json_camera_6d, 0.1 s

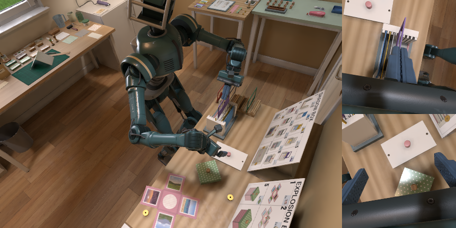R 189 135 924, 52 19 83, 65 55 -53, 110. L 263 -84 1037, -19 88 43, -82 -38 43, 1. Base. Camera 1011, -12 -63 -77
{"right": {"position": [0.189, 0.135, 0.924], "rotation": [0.556, -0.816, -0.162, 0.645, 0.546, -0.535], "gripper": 0.110}, "left": {"position": [0.263, -0.084, 1.037], "rotation": [-0.545, 0.271, -0.793, -0.817, -0.381, 0.432], "gripper": 0.001}, "base": [0.000, 0.000, 0.000]}

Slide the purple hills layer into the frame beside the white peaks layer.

{"right": {"position": [0.189, 0.136, 0.924], "rotation": [0.555, -0.816, -0.162, 0.645, 0.545, -0.535], "gripper": 0.110}, "left": {"position": [0.264, -0.073, 1.048], "rotation": [-0.545, 0.264, -0.796, -0.817, -0.379, 0.434], "gripper": 0.000}, "base": [0.000, 0.000, 0.000]}
